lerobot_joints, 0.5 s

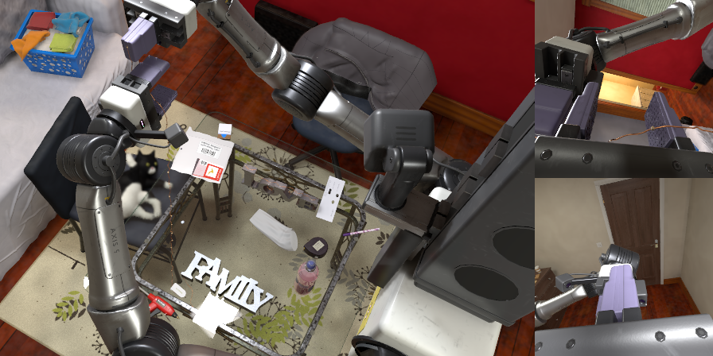R joints 101 3 -25 52 -72 73 -31, 587 23 1942, -1 100 0, 100 1 0, 0. L joints 96 22 -49 75 -48 55 63, 563 8 1867, 0 -100 0, -10 0 -99, 54. Torso joints 732. Base. Camera 191 420 2482, 19 -47 -86, -88 -46 6
{"right_j1.pos": 100.6, "right_j2.pos": 2.6, "right_j3.pos": -24.5, "right_j4.pos": 52.1, "right_j5.pos": -72.0, "right_j6.pos": 72.8, "right_j7.pos": -30.7, "right_grip.pos": 0, "left_j1.pos": 95.9, "left_j2.pos": 22.0, "left_j3.pos": -49.1, "left_j4.pos": 75.1, "left_j5.pos": -48.3, "left_j6.pos": 54.6, "left_j7.pos": 62.8, "left_grip.pos": 57, "t1.pos": 732.2, "forward.pos": 0.0, "left.pos": 0.0, "turn_left.pos": 0.0}

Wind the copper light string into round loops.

{"right_j1.pos": 96.6, "right_j2.pos": 1.2, "right_j3.pos": -24.4, "right_j4.pos": 44.2, "right_j5.pos": -71.0, "right_j6.pos": 74.3, "right_j7.pos": -42.2, "right_grip.pos": 0, "left_j1.pos": 96.7, "left_j2.pos": 23.5, "left_j3.pos": -57.0, "left_j4.pos": 72.2, "left_j5.pos": -39.3, "left_j6.pos": 52.8, "left_j7.pos": 103.7, "left_grip.pos": 57, "t1.pos": 731.6, "forward.pos": 0.0, "left.pos": 0.1, "turn_left.pos": 0.0}
